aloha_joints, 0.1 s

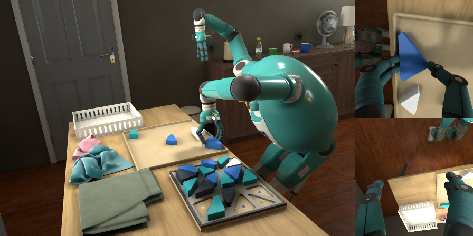R joints 84 131 -15 108 -45 116 120, 299 -400 1093, 0 0 -100, 0 100 0, 126, tips 0 -75 146, 12 74 147, -12 74 147. L joints 126 70 -90 129 -83 77 96, 407 137 799, 0 -1 -100, 98 19 0, 53, tips 0 36 145, 12 -35 147, -12 -35 146. Torso joints 319. Base. Camera 717 1387 1361, -13 -94 -33, -98 16 -9
[2.207, 1.230, -1.567, 2.253, -1.445, 1.336, 1.669, 0.42, 0.000, 0.036, 0.145, 0.012, -0.035, 0.147, -0.012, -0.035, 0.146, 1.463, 2.281, -0.253, 1.893, -0.777, 2.016, 2.089, 1.00, 0.000, -0.075, 0.146, 0.012, 0.074, 0.147, -0.012, 0.074, 0.147, 0.319, 0.000, 0.000, 0.000]

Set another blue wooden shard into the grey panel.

[2.217, 1.234, -1.558, 2.252, -1.429, 1.345, 1.665, 0.31, 0.000, 0.027, 0.143, 0.012, -0.027, 0.146, -0.012, -0.028, 0.146, 1.464, 2.281, -0.254, 1.893, -0.777, 2.016, 2.089, 1.00, 0.000, -0.075, 0.146, 0.012, 0.074, 0.147, -0.012, 0.074, 0.147, 0.319, 0.000, 0.000, 0.000]
